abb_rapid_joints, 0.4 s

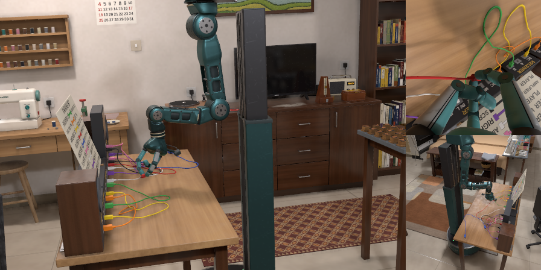R joints -18 -14 113 -3 -102 -35, 335 105 71, 37 48 -80, 49 63 60, 20, tips 0 29 105, 11 6 148, -12 7 149. Torso joints 792. Base. Camera 184 1848 628, -4 -97 -23, -100 6 -5
MoveAbsJ [-17.6,-14.0,113.3,-2.8,-102.4,-34.9], vmax, fine, tool0;
g_MoveTo 20.2;
Set_thumb [0.0,29.1,104.6];
Set_index [10.7,6.1,148.3];
Set_middle [-12.0,6.9,149.0];
Set_torso [791.9];
Set_base [0.0,0.0,0.0];

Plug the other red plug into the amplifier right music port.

MoveAbsJ [-7.8,-11.5,110.3,-2.4,-101.0,-20.5], vmax, fine, tool0;
g_MoveTo 5.1;
Set_thumb [0.0,29.0,104.6];
Set_index [-6.9,-3.6,136.7];
Set_middle [5.9,-3.0,137.3];
Set_base [0.0,0.1,0.0];
